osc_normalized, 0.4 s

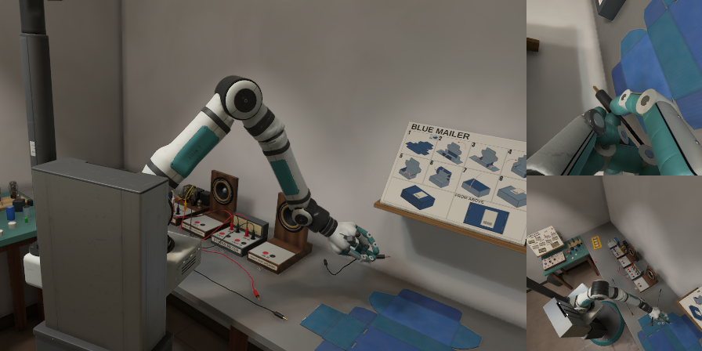R 429 -552 220, 21 -86 -47, 44 51 -74, 21, tips 0 24 109, 8 -4 143, -16 -18 81, -6 5 143, -16 -5 147. Base. Camera -720 -542 787, 91 29 -30, 33 -94 9

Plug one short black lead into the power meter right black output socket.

[-0.242, 0.185, 0.451, -0.068, -0.041, -0.087, 0.76, 0.000, 0.000, 0.000, 0.000, 0.000, 0.000, 0.000, 0.000, 0.000, 0.000, 0.000, 0.000, 0.000, 0.000, 0.000, 0.000, 0.000, 0.000]
